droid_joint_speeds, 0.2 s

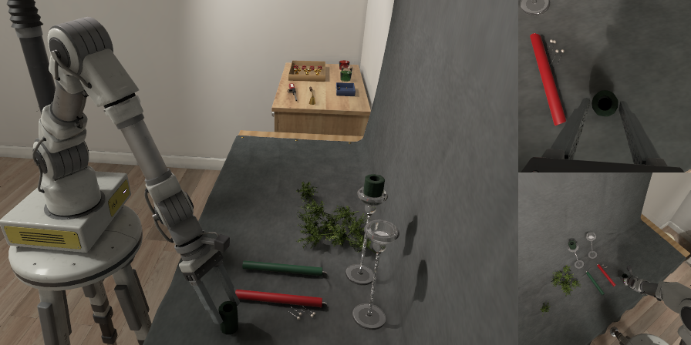R joints 34 32 8 126 29 -8 149, 466 -224 54, 44 -22 -87, -45 -89 0, 48. Torso joints 266. Camera 625 -811 729, -12 86 -50, 99 14 -1

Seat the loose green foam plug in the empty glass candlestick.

[0.11, 0.15, 0.12, -0.06, -0.05, -0.12, 0.01, 0.44, 0.000]
